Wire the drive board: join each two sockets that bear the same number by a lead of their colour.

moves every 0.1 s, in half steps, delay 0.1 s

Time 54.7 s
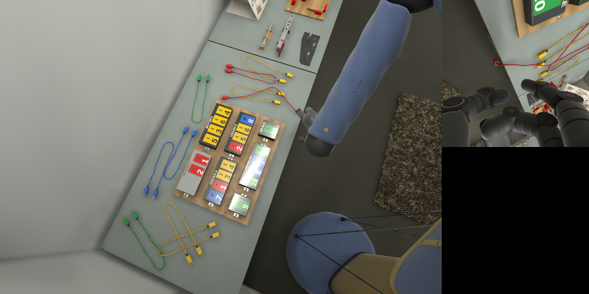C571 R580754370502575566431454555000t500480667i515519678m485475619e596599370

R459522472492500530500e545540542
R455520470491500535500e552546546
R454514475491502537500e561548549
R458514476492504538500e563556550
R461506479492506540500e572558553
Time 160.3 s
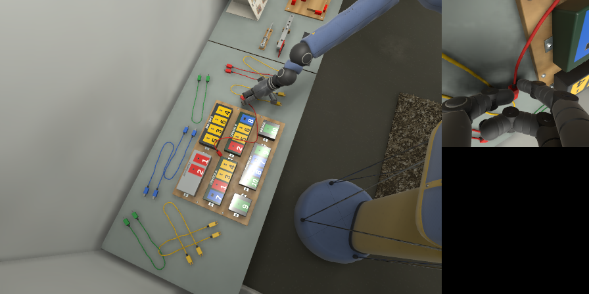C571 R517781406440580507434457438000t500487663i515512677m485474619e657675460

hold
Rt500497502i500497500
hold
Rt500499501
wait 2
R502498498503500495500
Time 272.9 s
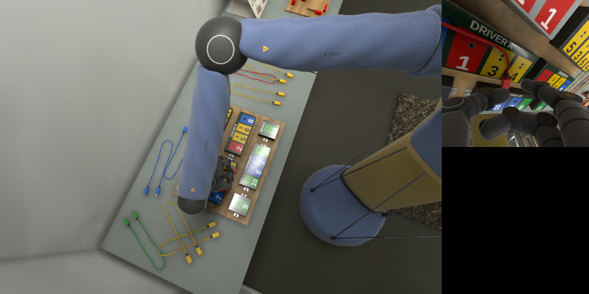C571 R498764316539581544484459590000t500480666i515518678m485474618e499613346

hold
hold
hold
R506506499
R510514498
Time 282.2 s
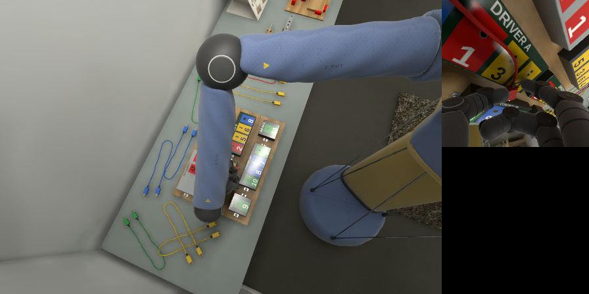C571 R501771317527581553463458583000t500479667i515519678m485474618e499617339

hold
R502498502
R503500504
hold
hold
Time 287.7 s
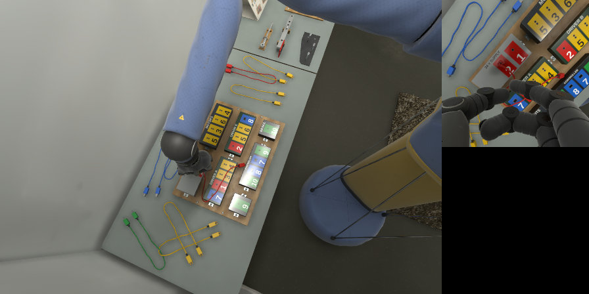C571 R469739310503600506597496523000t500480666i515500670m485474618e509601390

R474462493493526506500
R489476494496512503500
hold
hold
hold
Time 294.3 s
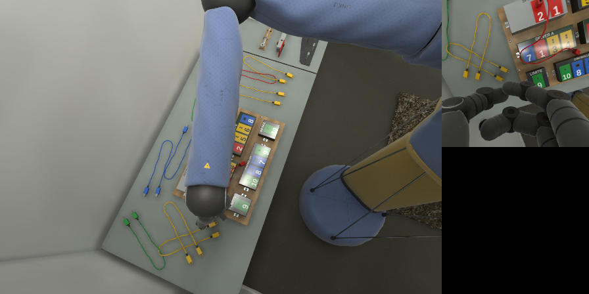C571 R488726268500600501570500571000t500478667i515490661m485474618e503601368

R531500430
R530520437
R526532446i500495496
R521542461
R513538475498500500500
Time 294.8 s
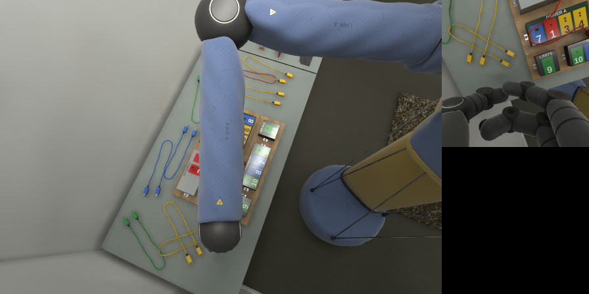C571 R495731252500600501570499571000t500478667i515490661m485474618e500602352

R508522488
hold
hold
hold
R499504535500498500500
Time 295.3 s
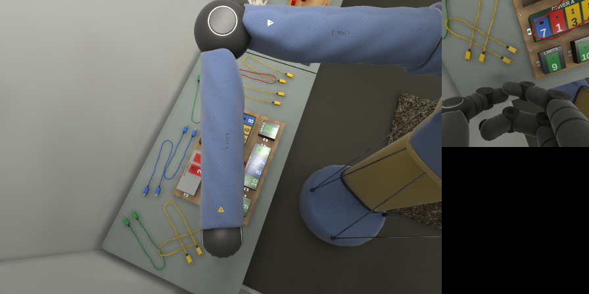C571 R496735250500600500570500571000t500478667i515490661m485474618e500605349

R495512575e508508570
R491518604500496500500e513506595
R488516613498494500500e519506602
R491516606500494500500
R493516593500496500500
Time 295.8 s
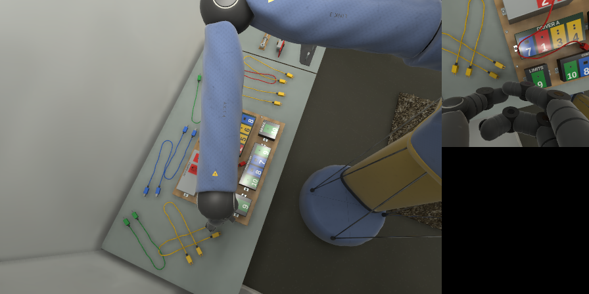C571 R492739271500600499568500574000t500478667i515490661m485474618e502606366

R494514573
R496506552500498500500
R499502527
R502498510
hold
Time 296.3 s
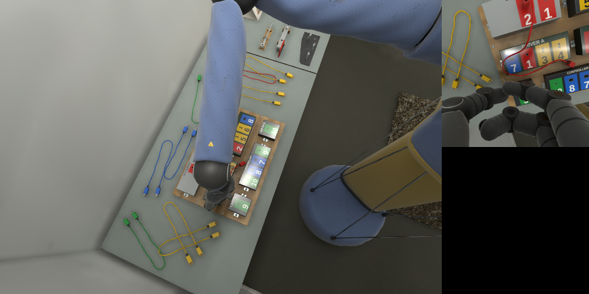C571 R491742285500600499566500575000t500478667i515490661m485474618e506608382

hold
Ri500506505
Ri500507505
Ri500508505
Ri500508505
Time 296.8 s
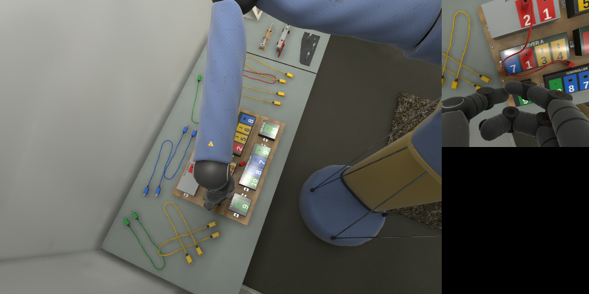C571 R491742286500600499566500575000t500479667i515494664m485474618e506608382

Ri500508505
Ri500508505
Ri500508505
Ri500508504
Ri500509504
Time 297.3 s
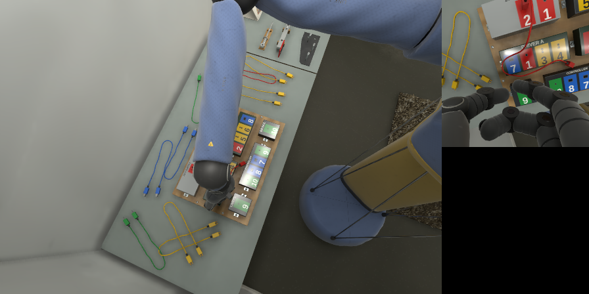C571 R491742286500600499566500575000t500479667i515506672m485474618e506608382

Ri500509504
hold
Ri500505503
Ri500504502
Ri500503502
hold
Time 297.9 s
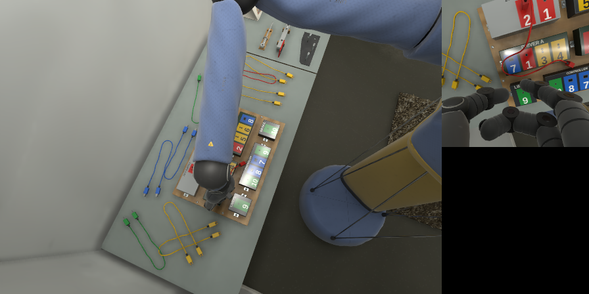C571 R491742286500600499566500575000t500479667i515517677m485474618e506608382

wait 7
R488508521500508502500
R472520542500516502500
R461532561500526500500
R460538563500532500500
R460546563500534500500e510522527
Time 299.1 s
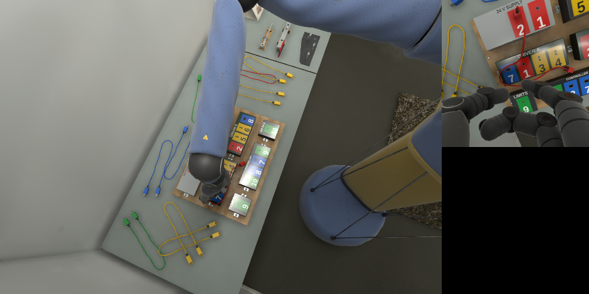C571 R485746293500600500573500568000t500479667i515518678m485474618e508610387

R465550556500530502500
R474548542500518502500
R485544526500508502500
R495538513
R499528504
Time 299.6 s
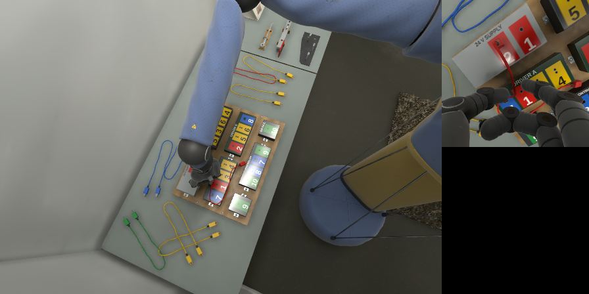C571 R476759306500600500586500551000t500479667i515518678m485474618e510616392

R502514502
hold
hold
hold
hold
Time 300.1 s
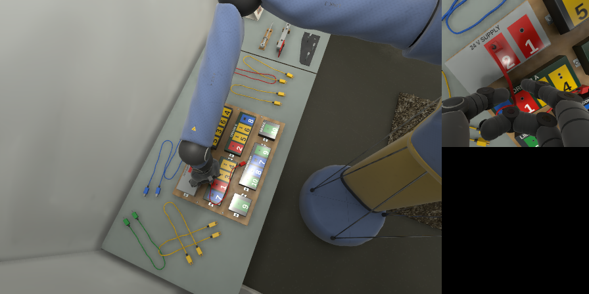C571 R476763306500600500586500551000t500479667i515518678m485474618e509618392

Ri500491497
hold
Ri500491497
Ri500491497
Ri500491496
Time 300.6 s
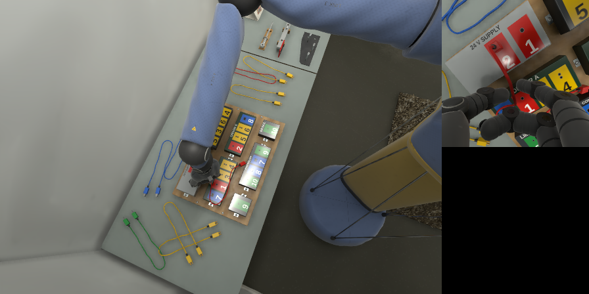C571 R476763306500600500586500551000t500479667i515510675m485474618e509618392

Ri500491496
Ri500492496
Ri500492496
Ri500492496
Ri500492495
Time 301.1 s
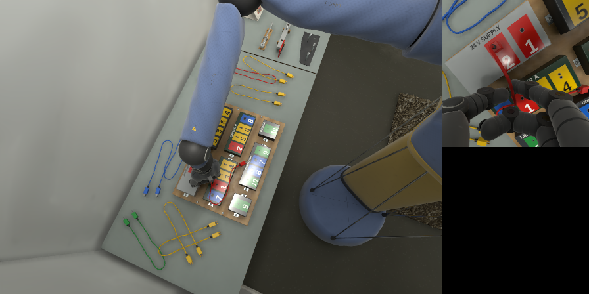C571 R476763306500600500586500551000t500479667i515497670m485474618e509618392

Ri500494496
hold
R504496499498500502500i500496497
R504492497492498512500i500497497
R505486497486496523500i500497497
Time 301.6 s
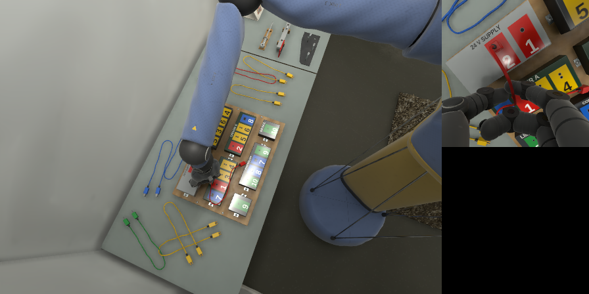C571 R476763306498600499586502551000t500479667i515492666m485474618e510618392

R508482498482496530500i500497497
R510482498480496533500i500497497
R507484496480496533500i500497497e541508571
R507484494480496533500i500497497e540504567
R505484495478496533500i500497497
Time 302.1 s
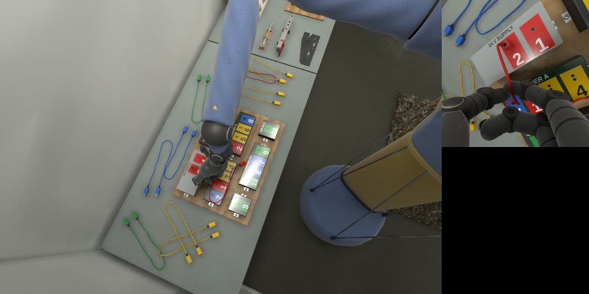C571 R476760305473595483580532551000t500479667i515491665m485474618e518619408

R507482494478496533500i500497497
R508484498478496533500i500497497
R510482498480496531500i500497497
R519472504488496521500i500497497
R530458508494494509500i500496497
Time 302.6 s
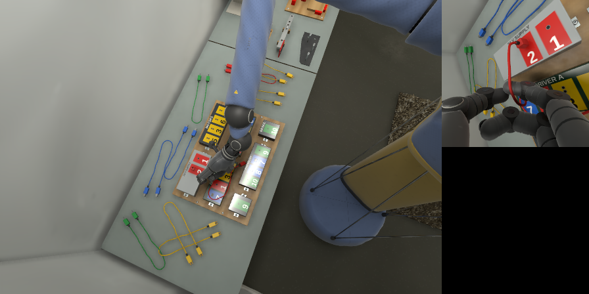C571 R477756303451581467566559546000t500478667i515491663m485474618e528621423

R537450509496492503500i500496497
R539450512498492500500i500496497
R541450512500492500500
R541450510500490500500
R539450510500490500500
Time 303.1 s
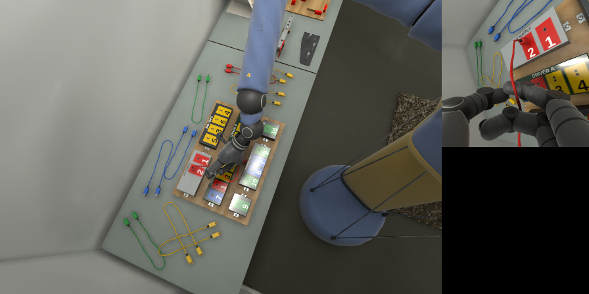C571 R486744307452579462562561549000t500478667i515490663m485474618e537619435

R537450513500492500500
R539450510500492500500
R540450508500492500500
R537456509500494500500
R528462509500496500500
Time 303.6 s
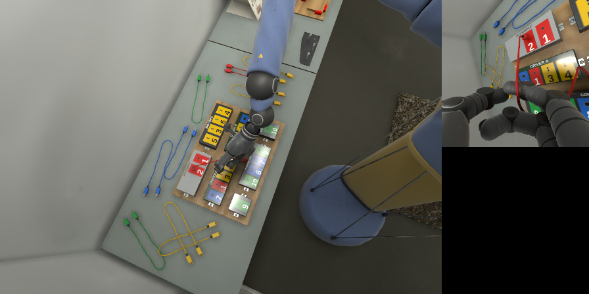C571 R495732310455579458558561553000t500478667i515491664m485474618e548617445

R517478505
hold
hold
hold
hold
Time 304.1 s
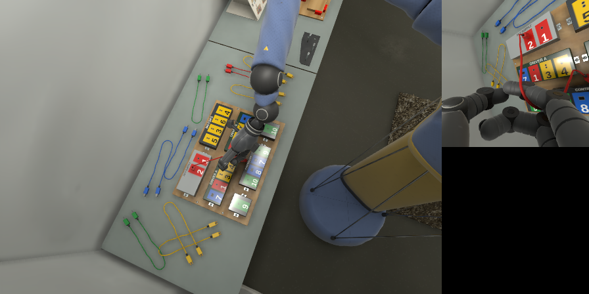C571 R497729311456579458557561554000t500478667i515490663m485474618e551616448

R504494499
R506490499
R510474498
R513458495
R519444492
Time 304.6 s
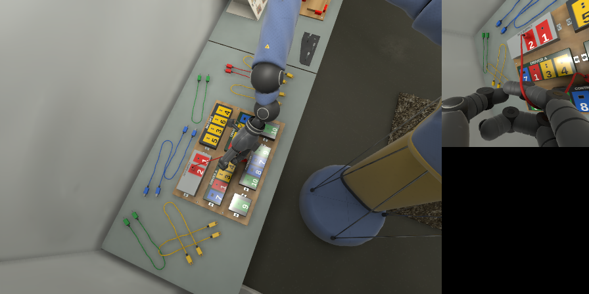C571 R498726311456579457557562554000t500478667i515491663m485474618e552616449

R522440485
R519438474
R517444462502504502500
R514460450502506500500
R508472439502508500500
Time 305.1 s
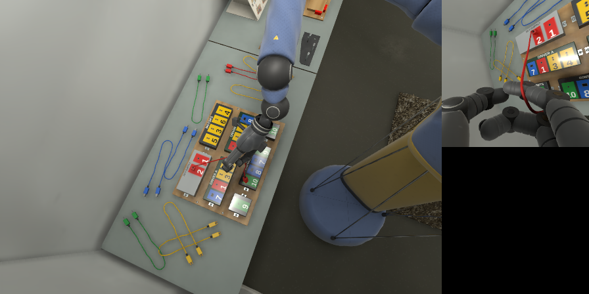C571 R501712304455579458558562553000t500478667i515491663m485474618e551615448

R503486434502510500500e422490430
R501494433502512500500e419488421
R498498431502514500500
R500500429502514500500
R502504432502514500500
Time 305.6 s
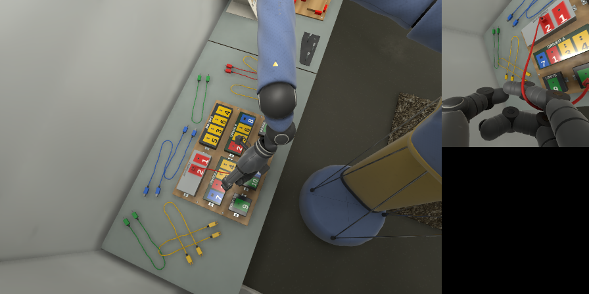C571 R501711288452580463563561548000t500478667i515491663m485474618e531612428

R501504434502514500500
R501508434502514500500
R499510435500514500500e439490392
R497514435500514502500e445490393
R497516437502514502500
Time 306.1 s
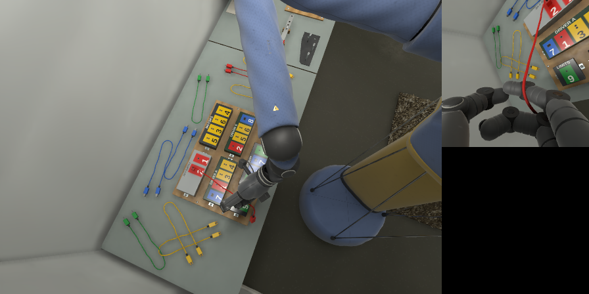C571 R500714272448580469569560540000t500478667i515490663m485474618e513610400

R497518437502514502500
R498526441500514500500
R496524442500514500500
R495526444500514502500
R496528442500512502500
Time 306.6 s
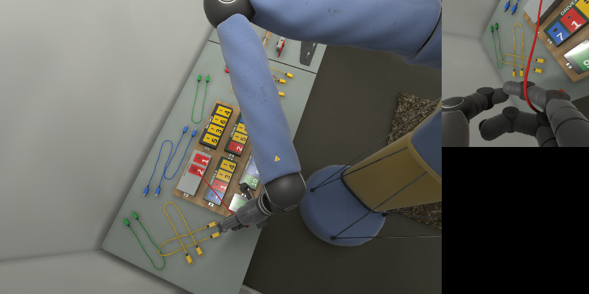C571 R498720256445580476573561532000t500478667i515490663m485474618e503610372

R496526442500510502500
R495522446500508502500
R497520454500508502500e493510438
R499516465e495508456
R501510473
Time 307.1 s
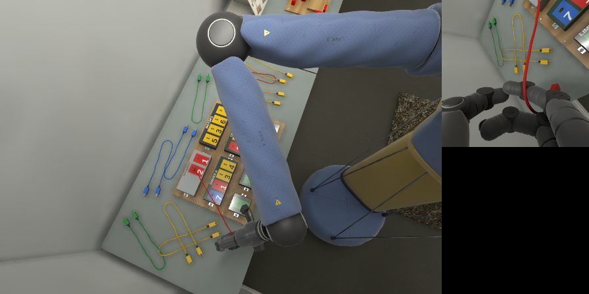C571 R496727243442579480574562526000t500478667i515490663m485474618e499613349

R504504489500502500500i500497497
hold
R504496499
Ri500496497
Ri500496497
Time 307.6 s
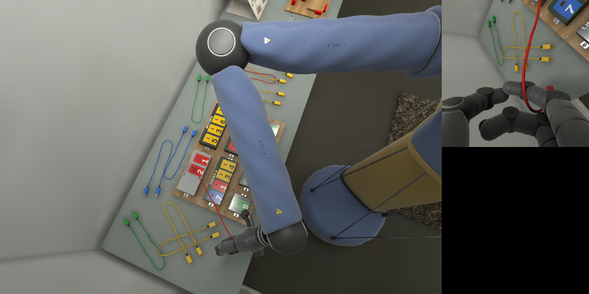C571 R496728241441579481575562525000t500478667i515490663m485474618e499613344

Ri500496497
hold
hold
hold
hold
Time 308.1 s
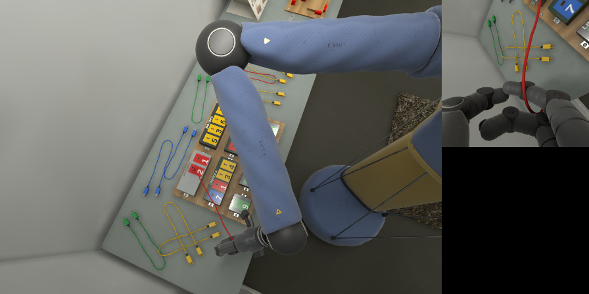C571 R496728241442579481575562525000t500478667i515490663m485474618e499613344

hold
hold
R510514498
R515534495
R519550492502500498500
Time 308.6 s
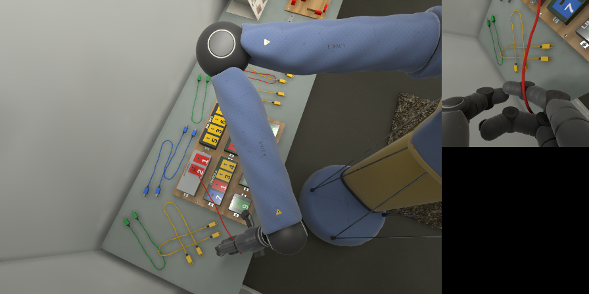C571 R497731241442579481575562525000t500478667i515490663m485474618e499614344

R519556492501500496500
R519558492501500496500e502536491
R519560494501500496500e501536494
R517558494e501536496
R516560497501500496500e504540499
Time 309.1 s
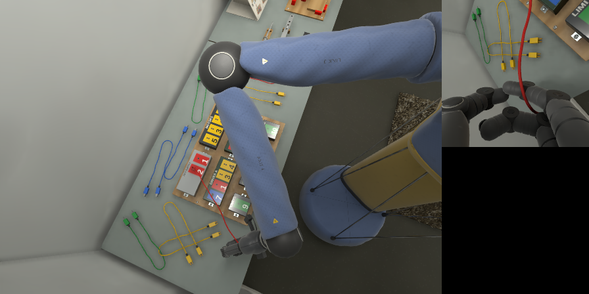C571 R500746239444581482577559526000t500478667i515490663m485474618e499623339

R511558496e502536502
R509558496499500496500e505536503
R507546496
R506538501501498496500
R501524504504498489500
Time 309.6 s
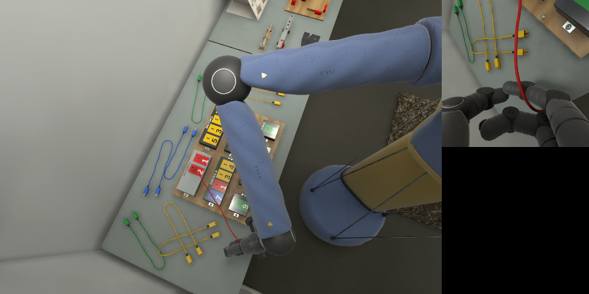C571 R502761238446583482578556526000t500478667i515490663m485474618e500632337

R498520511506500478500
R495516513507500474500
R495516513507500474500
R495518513509500474500
R495518513509500472500
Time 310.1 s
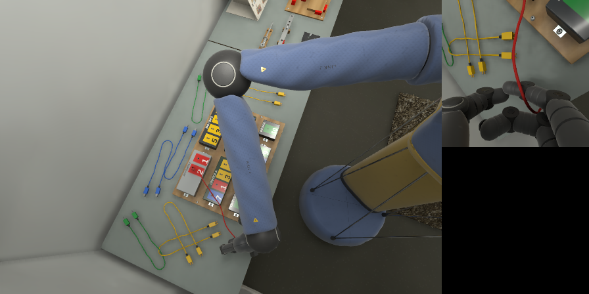C571 R501768241463592488587539529000t500478667i515490663m485474618e501633341

R495516513509500472500e500498510
R495518513507500474500e500498502
R495518513507500474500e501504496
R495520513509500474500
R493518514509500474500
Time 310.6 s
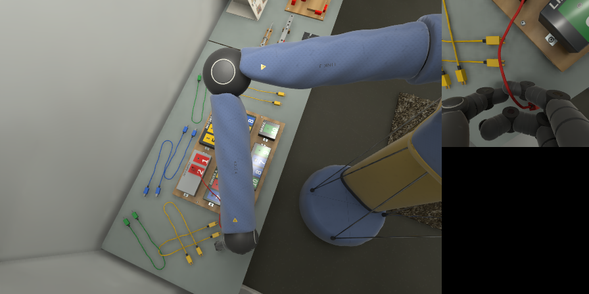C571 R500773245486599495594515531000t500478667i515490663m485474618e501632342

R494516511507500476500
R498510509505500485500
hold
hold
hold
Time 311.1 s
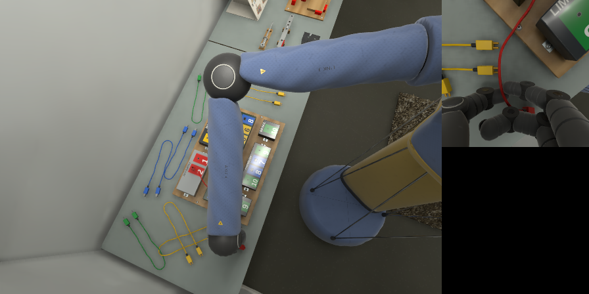C571 R499777247500600500595500532000t500478667i515490663m485474618e501634340

hold
Ri500508505
hold
Ri500508505
R502496500i500508505
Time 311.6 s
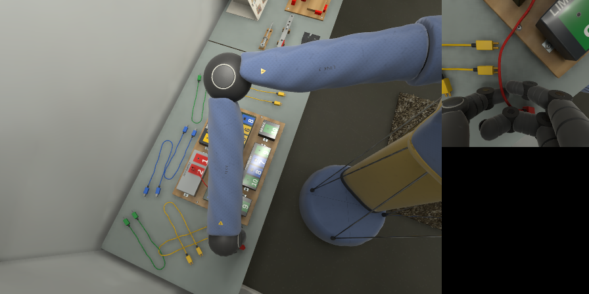C571 R499777247500600500595500532000t500479667i515496667m485474618e501634340

Ri500508505
Ri500508505
Ri500509504
Ri500509504
Ri500508504
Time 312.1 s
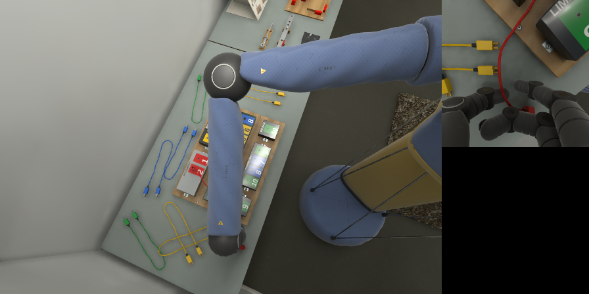C571 R499777247500600500595500532000t500479667i515507673m485474618e501634340

Ri500508503
Ri500507502
Ri500506501
Rt500493501i500506501
Rt500487505i500506501
